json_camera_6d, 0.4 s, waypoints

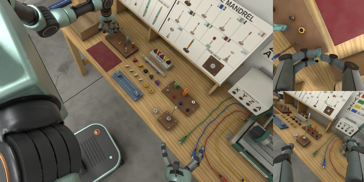R 178 223 715, 32 -61 72, 92 2 -40, 126, tips 0 -75 146, 12 74 147, -12 74 147. L -164 -361 1130, -1 40 92, -98 16 -8, 5, tips 0 12 129, 12 -10 130, -12 -10 130. Base. Camera 927, 4 -44 -90
{"right": {"position": [0.178, 0.223, 0.715], "rotation": [-0.230, -0.789, -0.569, 0.918, 0.018, -0.396], "gripper": 0.126, "thumb": [0.000, -0.075, 0.146], "index": [0.012, 0.074, 0.147], "middle": [-0.012, 0.074, 0.147]}, "left": {"position": [-0.164, -0.361, 1.130], "rotation": [0.181, 0.903, -0.389, -0.983, 0.163, -0.079], "gripper": 0.005, "thumb": [0.000, 0.012, 0.129], "index": [0.012, -0.010, 0.130], "middle": [-0.012, -0.010, 0.130]}, "base": [0.000, 0.000, 0.000]}

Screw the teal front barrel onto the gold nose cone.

{"right": {"position": [0.178, 0.223, 0.716], "rotation": [-0.231, -0.790, -0.569, 0.918, 0.018, -0.397], "gripper": 0.126, "thumb": [0.000, -0.075, 0.146], "index": [0.012, 0.074, 0.147], "middle": [-0.012, 0.074, 0.147]}, "left": {"position": [-0.164, -0.362, 1.127], "rotation": [0.514, 0.795, -0.321, -0.857, 0.467, -0.215], "gripper": 0.000, "thumb": [0.000, 0.010, 0.128], "index": [0.012, -0.008, 0.130], "middle": [-0.012, -0.007, 0.129]}, "base": [0.000, 0.000, 0.000]}
